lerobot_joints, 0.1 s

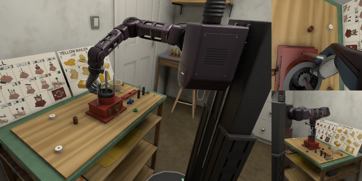R joints 98 35 -121 95 84 -62 44, 493 -146 137, -43 -25 -87, 85 22 -48, 3, tips 13 28 104, 18 43 106, 4 44 105, -11 43 102, -24 40 91. Torso joints 720. Base. Camera 290 607 523, 1 -90 -43, -100 -4 5
{"j1.pos": 98.3, "j2.pos": 34.6, "j3.pos": -120.8, "j4.pos": 95.0, "j5.pos": 83.5, "j6.pos": -61.9, "j7.pos": 43.8, "grip.pos": 4, "thumb_x.pos": 12.6, "thumb_y.pos": 27.9, "thumb_z.pos": 103.9, "index_x.pos": 17.5, "index_y.pos": 43.4, "index_z.pos": 105.6, "middle_x.pos": 3.7, "middle_y.pos": 44.3, "middle_z.pos": 105.1, "ring_x.pos": -10.8, "ring_y.pos": 42.5, "ring_z.pos": 102.1, "little_x.pos": -23.6, "little_y.pos": 40.2, "little_z.pos": 91.3, "t1.pos": 720.1, "forward.pos": 0.0, "left.pos": 0.0, "turn_left.pos": 0.0}

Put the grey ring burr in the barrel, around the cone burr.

{"j1.pos": 98.0, "j2.pos": 34.4, "j3.pos": -120.8, "j4.pos": 94.8, "j5.pos": 83.5, "j6.pos": -61.9, "j7.pos": 43.8, "grip.pos": 0, "thumb_x.pos": 14.5, "thumb_y.pos": 49.5, "thumb_z.pos": 95.0, "index_x.pos": 16.2, "index_y.pos": 28.5, "index_z.pos": 98.6, "middle_x.pos": 4.1, "middle_y.pos": 38.2, "middle_z.pos": 101.5, "ring_x.pos": -9.6, "ring_y.pos": 40.5, "ring_z.pos": 101.0, "little_x.pos": -23.5, "little_y.pos": 40.1, "little_z.pos": 91.3, "t1.pos": 720.1, "forward.pos": 0.0, "left.pos": 0.1, "turn_left.pos": 0.0}
